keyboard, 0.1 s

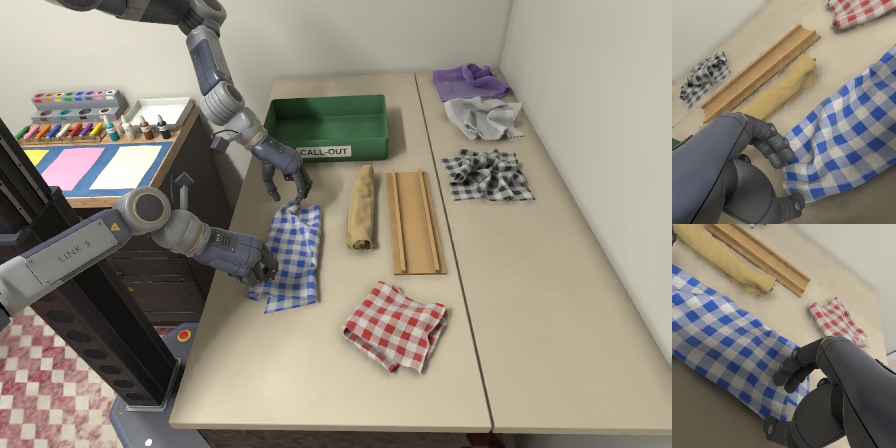R -198 597 493, 3 99 11, 100 -3 0, 32, tips 15 23 124, 23 70 125, 6 71 125, -10 40 66, -22 39 59. L -150 596 710, -2 99 -10, -98 0 18, 33, tips 15 -23 124, 24 -71 125, 6 -71 125, -10 -40 66, -21 -39 60. Base. Camera 641, -5 70 72, 100 7 0

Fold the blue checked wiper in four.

R> a1 f3 L> f3
